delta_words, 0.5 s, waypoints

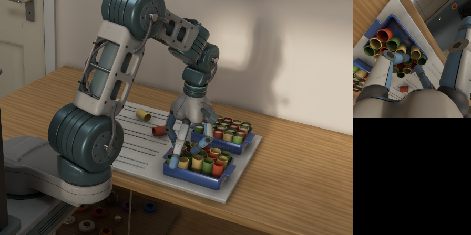R 85 667 1182, -4 100 2, -96 -4 28, 25, tips 0 -22 158, 124 0 138, 0 21 158, -124 0 138. Base. Camera 764, 4 44 90, 100 -9 0

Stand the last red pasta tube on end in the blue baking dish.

R left 50 up 3 away 102 tipnear 2 ccw 23 tipright 23 open 2t500499500i500500501m500501500r501500501 B500500500
